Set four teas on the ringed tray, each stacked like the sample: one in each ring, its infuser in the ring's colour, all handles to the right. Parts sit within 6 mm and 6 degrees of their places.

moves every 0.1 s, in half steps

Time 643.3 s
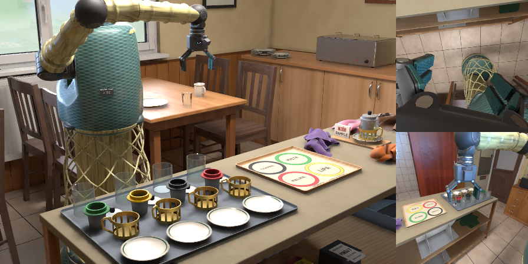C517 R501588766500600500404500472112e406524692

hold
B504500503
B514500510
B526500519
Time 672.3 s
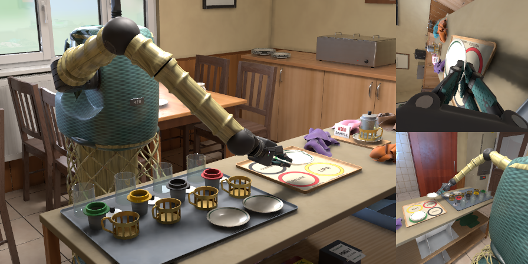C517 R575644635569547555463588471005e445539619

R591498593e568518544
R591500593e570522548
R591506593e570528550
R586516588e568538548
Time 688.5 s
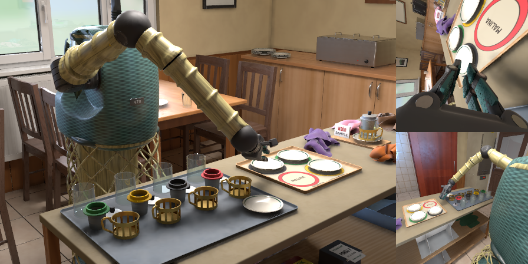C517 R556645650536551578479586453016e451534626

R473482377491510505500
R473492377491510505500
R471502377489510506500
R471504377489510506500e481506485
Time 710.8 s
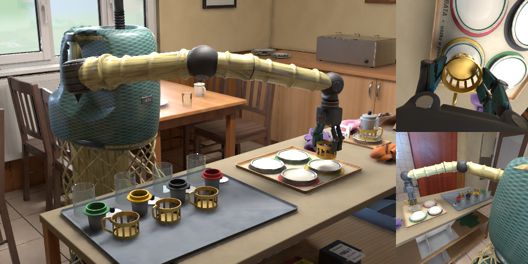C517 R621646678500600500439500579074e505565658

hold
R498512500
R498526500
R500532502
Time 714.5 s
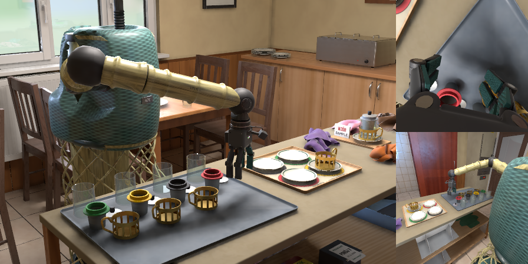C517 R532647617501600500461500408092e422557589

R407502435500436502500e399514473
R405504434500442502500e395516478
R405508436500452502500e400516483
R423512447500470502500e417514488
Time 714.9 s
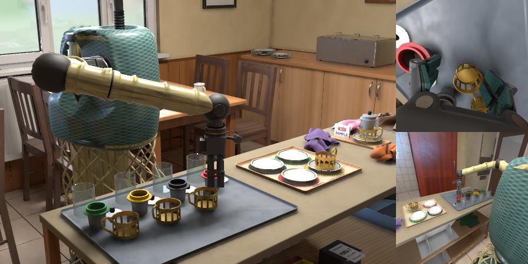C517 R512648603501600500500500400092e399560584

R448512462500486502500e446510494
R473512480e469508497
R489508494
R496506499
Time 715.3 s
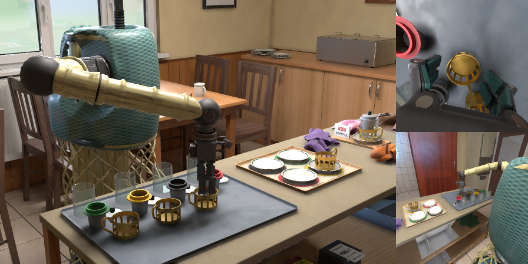C517 R506651599500600500504500400092e391562584

hold
hold
hold
R500510498
R499524494
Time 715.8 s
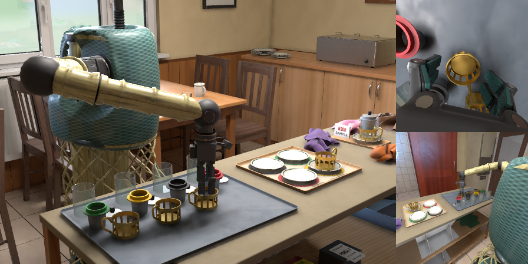C517 R506652598500600500504500400092e391562584

R499526496
R500522498
R500516500
R500512502
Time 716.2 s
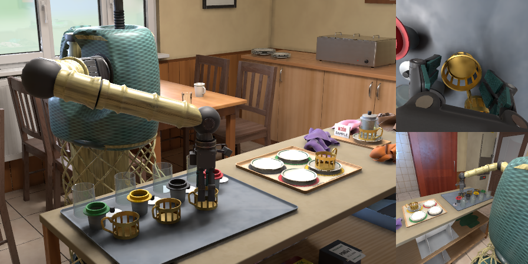C517 R506657598500600500504500400092e392564583

R500508502
hold
hold
R500500502500498500478
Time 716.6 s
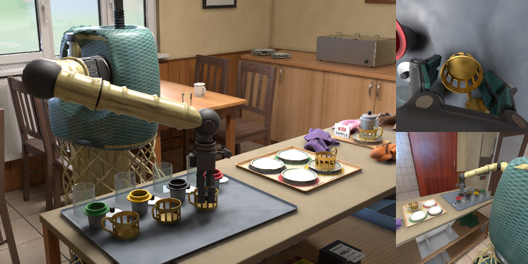C517 R506658598500600500504500400092e392564583

hold
hold
R500498500
hold
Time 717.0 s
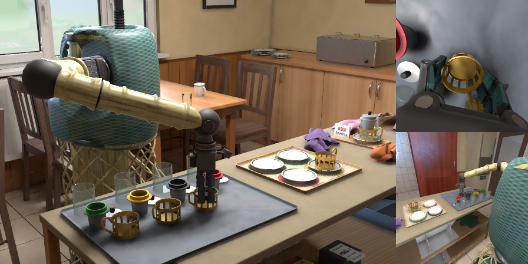C517 R506658598500600500504500400075e392564583

hold
hold
R502488502
R503474504e496496501
R507450509500492500500e496484503
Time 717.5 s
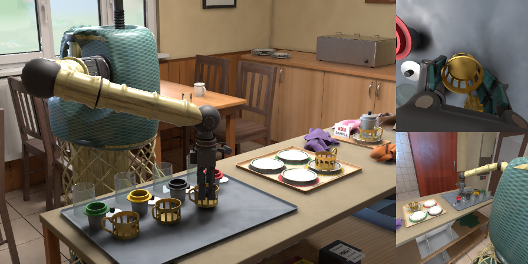C517 R506656598500600500504500400075e392564583

R513432518500482500500e505472505
R530420538500466500500e521468507
R547422555500450500500e544468509
R557442566500442502500e560472511
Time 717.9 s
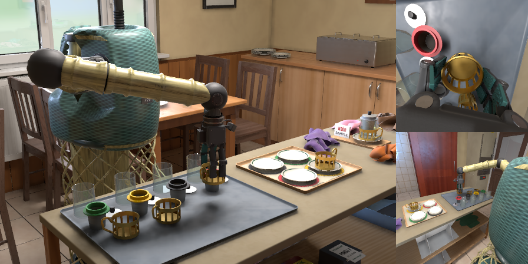C517 R514638607500600500534500406075e396557585

R559462570500438502500e569482512
R560480574500436500500e573488513
R560490576500436498500e573496513
R560496576500436500500e575500515
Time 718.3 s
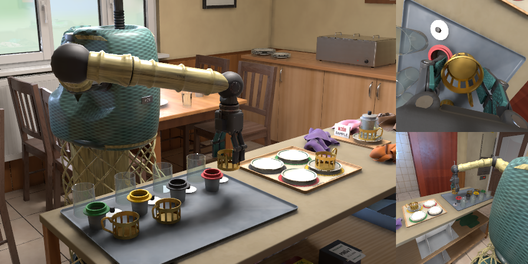C517 R527634623500600500574500433075e412554587

R560500576500436500500e578504518
R562504575502436500500e578506520
R562502575502436498500e576508523
R562502575500436498500e577504527
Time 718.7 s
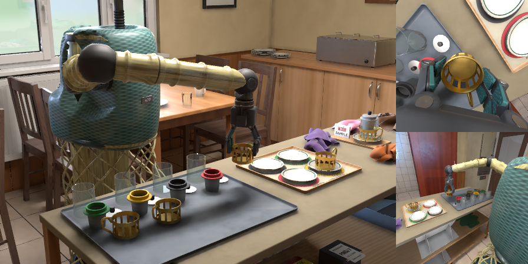C517 R540635639500600500597500475075e429555592

R560504576500436500500e580510530
R563502577502436500500e578510533
R563504577502436500500e576510535
R560502576500436498500e577510539
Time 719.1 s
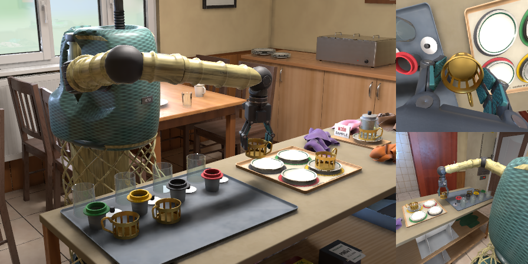C517 R554636655499600500597501523075e447557599

R560502576500436498500e573514539
R561502578500436498500e573516543
R562502575500436500500e574518547
R560504576500436500500e570516550
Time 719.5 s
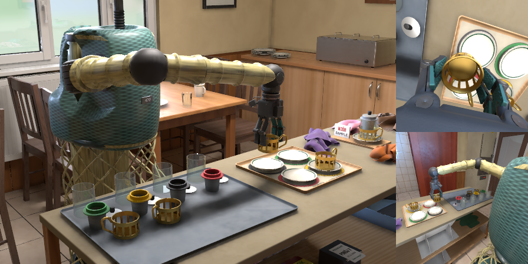C517 R567636671499600499575501566075e464561609

R560504576502436500500e569516552
R560502576502436498500e567518554
R560504576502436498500e566516559
R563506577500436498500e564518563
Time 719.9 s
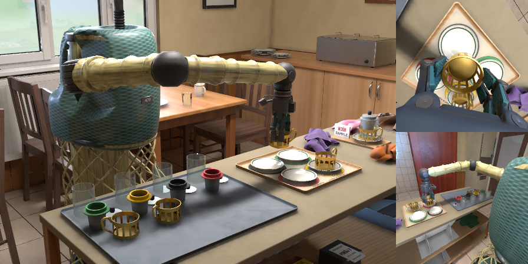C517 R580638688499600500536500593075e479564621

R563508577500438498500e565522567
R565516581500446500500e566526575
R565522581500456498500e565522581
R552526565500472498500e549520565
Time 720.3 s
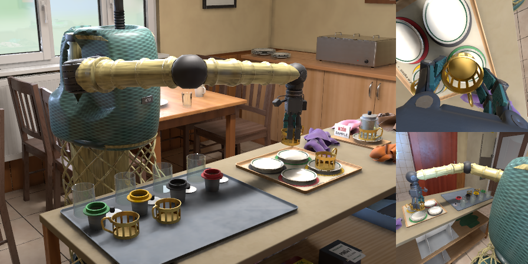C517 R594641705499600500499500600075e493569637

R535528541500486498500e531524542
R517522518e513516518
R505516505
R500508502
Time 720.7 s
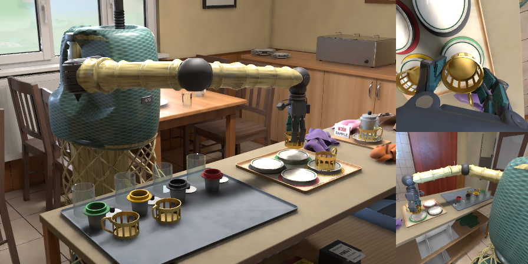C517 R598645709500600500495500600075e498573643

hold
hold
R500498498
R500498498
hold
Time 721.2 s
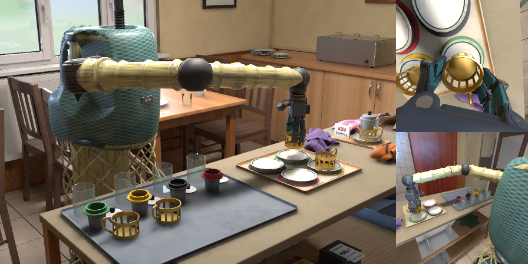C517 R598646709500600500495500600075e498573643

hold
R498498498
hold
hold
hold
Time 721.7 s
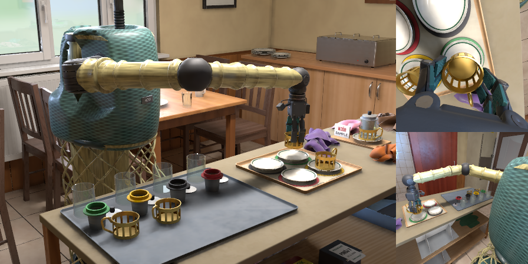C517 R598646708500600500495500600075e498573643

R500514500
R500526498500498500500
R500532498
R500530498e499524496
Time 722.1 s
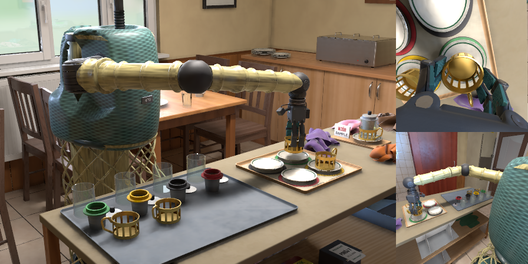C517 R598651708500600500494500600075e498574643

R498528500e500520498
R498524500e500516498
R498518500e500508500
R500512500e500506500
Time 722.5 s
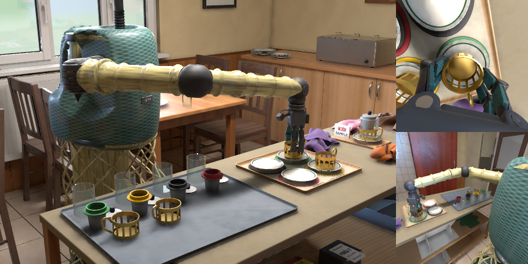C517 R597656708500600500494500600075e498578643

R500510500e500508500
R500504500500498500517
hold
hold
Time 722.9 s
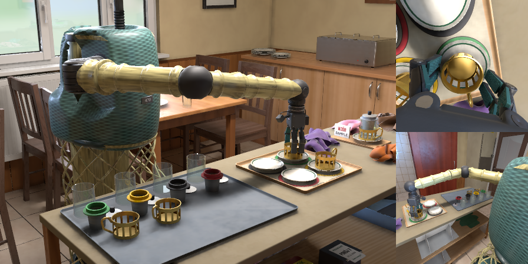C517 R597657708500600500493500600092e498579643

hold
hold
R500500500
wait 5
R500500502
hold
hold
hold
R500490500
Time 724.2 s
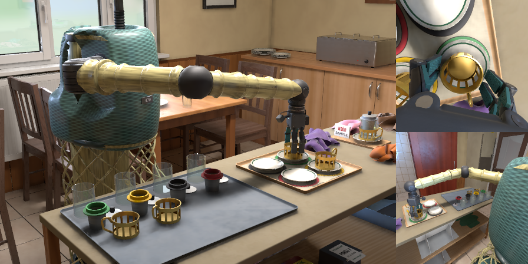C517 R597657708500600500494500600092e498579643

R500478500
R498458498
R493448495500502500500e490472489
R478452475500504500500e477474469
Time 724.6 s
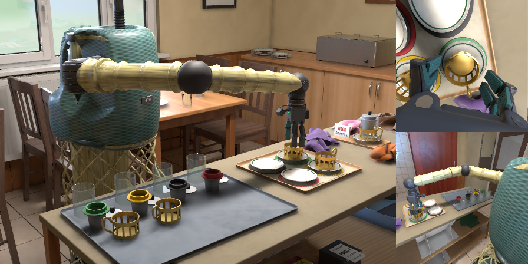C517 R597649707500600500494500600092e497574642

R458468452500506500500e461480445
R436480427500516500500e441480422
R422488413502528500500e427482410
R417494408502538502500e419486409
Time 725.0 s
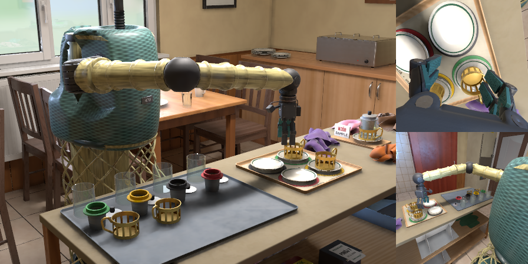C517 R587645696501600499503501600092e485570627

R415498406500544502500e414484414
R412502404500548502500e411486419
R412502402500550502500e407490423
R414504402500550502500e402488428
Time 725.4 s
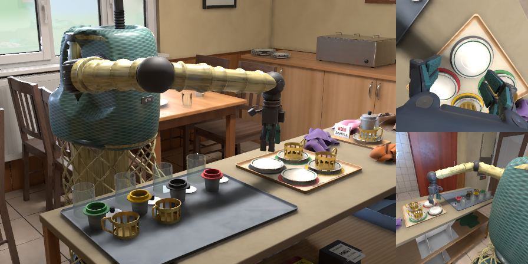C517 R568644676501600500535500594092e466567609

R414504404500550502500e401490434
R414504404500550502500e397492439
R415502406500550502500e401496447
R415502406500550502500e397498451
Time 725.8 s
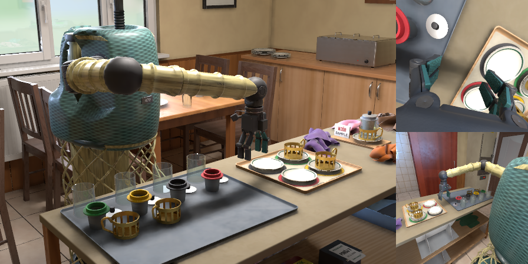C517 R547645653501600500570499571092e443565596

R415502406500550502500e394498456
R414504404498550502500e391500460
R414504404498550502500e390498466
R415504406500550502500e391500472
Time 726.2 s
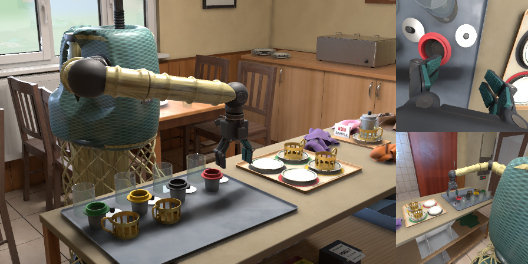C517 R529646632501600500592499540092e419565587

R415502406500550502500e389504477
R417502406500548502500e392506482
R415504406498548502500e391508486
R415504406498550502500e396510492
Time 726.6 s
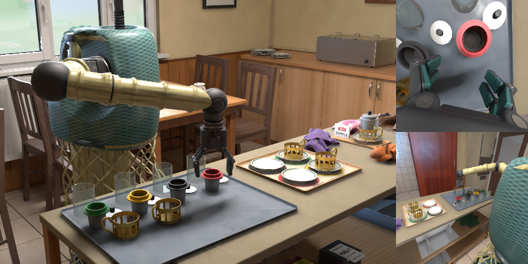C517 R510646612500600500600500504092e395566583

R415502406498550500500e398508497
R417502406500548500500e399510501
R417504408500544502500e404512505
R420508411498534502500e412514507
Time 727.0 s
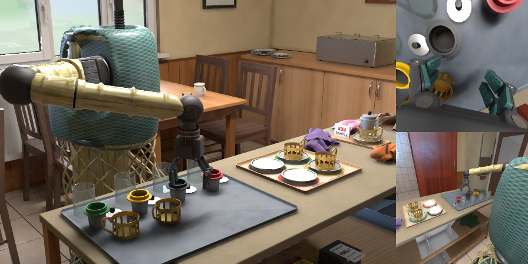C517 R492647592500600501595500469092e373569583

R427510420498524500500e425514510
R444510438498514500500e447510508
R461512457500506502500e464510505
R481512479
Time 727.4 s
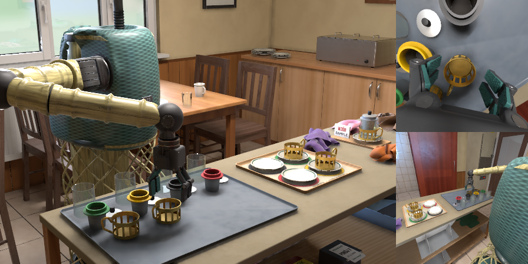C517 R479650578500600500590500457092e360572585

R491510491
R498504498498500500500
R500500500
hold
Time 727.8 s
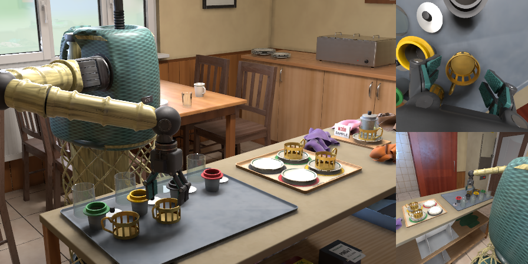C517 R477651576500600500590500457092e359572585

hold
hold
hold
R502498502
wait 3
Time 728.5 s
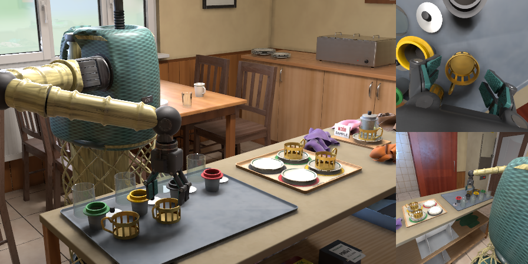C517 R478651576500600500590500457092e359572585

R502512502
R506524501
R504526501
R502518500
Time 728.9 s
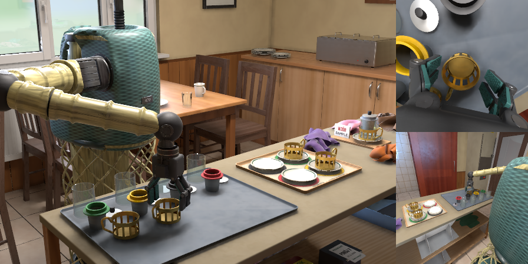C517 R478655576500600500590500457092e361573585

R500512502
R500510502
R500508502
hold
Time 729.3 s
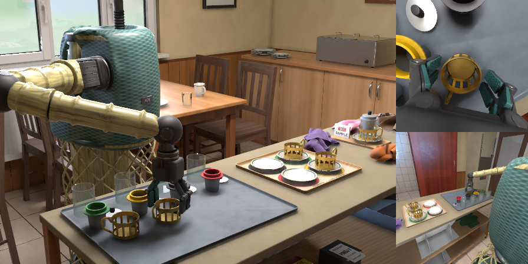C517 R478658576500600500590500457092e361573585

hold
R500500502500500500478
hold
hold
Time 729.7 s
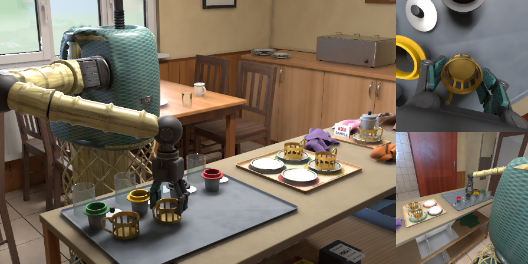C517 R478658576500600500590500457075e361573585

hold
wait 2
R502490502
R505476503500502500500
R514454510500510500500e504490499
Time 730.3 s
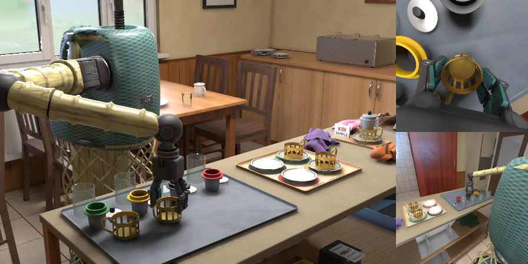C517 R479656576500600500590500457075e361573585

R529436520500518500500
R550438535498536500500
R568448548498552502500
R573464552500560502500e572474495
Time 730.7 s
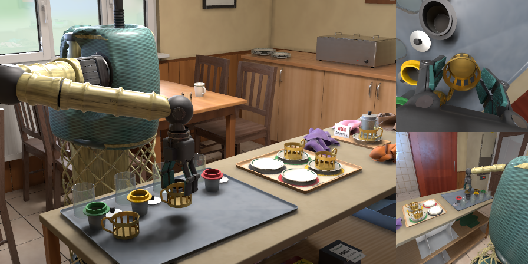C517 R488643583500600500576500435076e370567584

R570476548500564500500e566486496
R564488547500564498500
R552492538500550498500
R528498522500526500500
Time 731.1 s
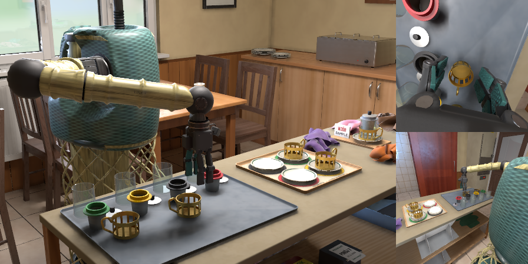C517 R501640592500600500544500410070e383563583

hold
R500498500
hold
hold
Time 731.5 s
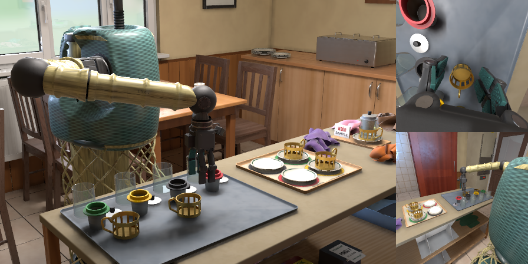C517 R503640593500600500538500407070e385563583

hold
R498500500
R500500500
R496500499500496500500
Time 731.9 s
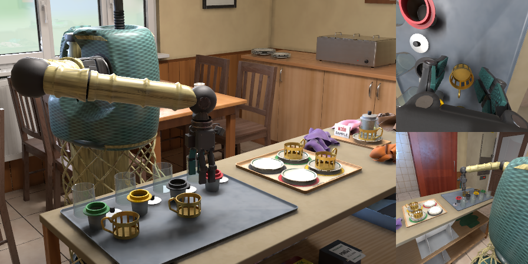C517 R503640593500600500538500407070e385563583

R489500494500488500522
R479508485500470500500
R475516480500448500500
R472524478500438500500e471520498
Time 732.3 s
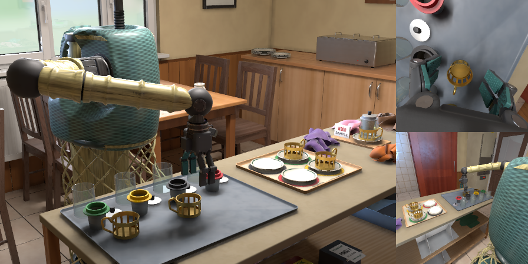C517 R499642590500600500557500418092e381564583

R472526478502434500500e471524498
R475530480502438500500e471524498
R479530485500444500500
R487526492498460500500
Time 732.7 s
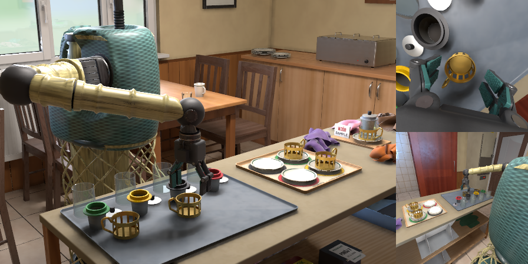C517 R494648586500600500588500452092e375569583

R495518497500480500500
R500510500
hold
hold
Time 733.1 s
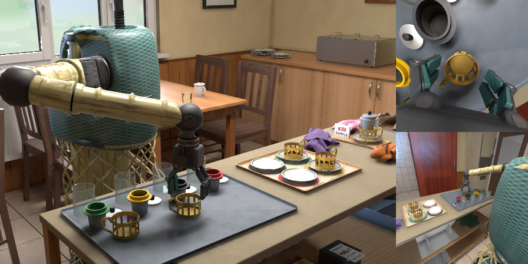C517 R493651585500600501592500460092e375569583

hold
hold
R498510502
R498522502
R500526502
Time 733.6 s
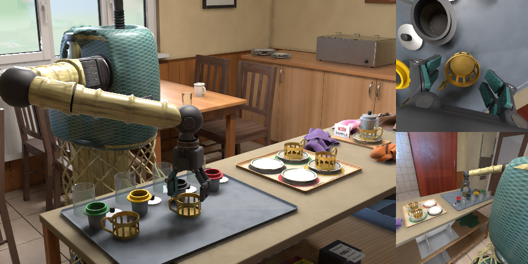C517 R493653585500600500592500460092e375570583

R500520502
R500514502
R500512502
R500508500
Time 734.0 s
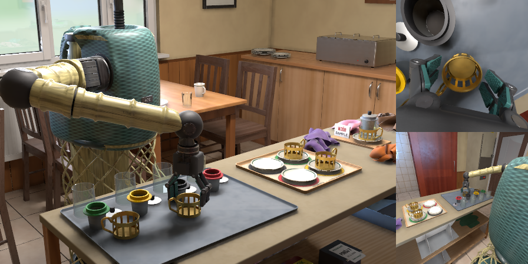C517 R493657586500600500592500460092e376571583

R500504500e496512499
Re498506500
hold
hold
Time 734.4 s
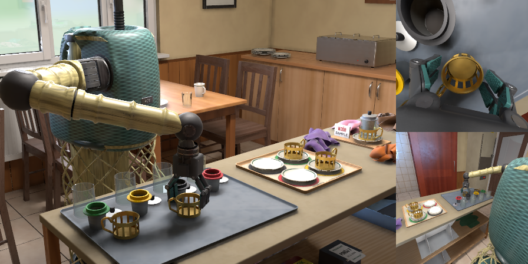C517 R493658585500600500592500460092e376572583

R500498502498500500478
hold
hold
hold
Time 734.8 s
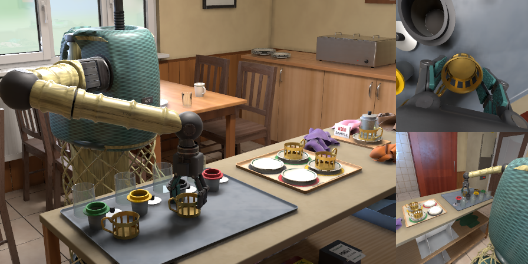C517 R493657585500600500592500460075e376572583

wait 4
R500502500
hold
hold
R500490500
R500476500
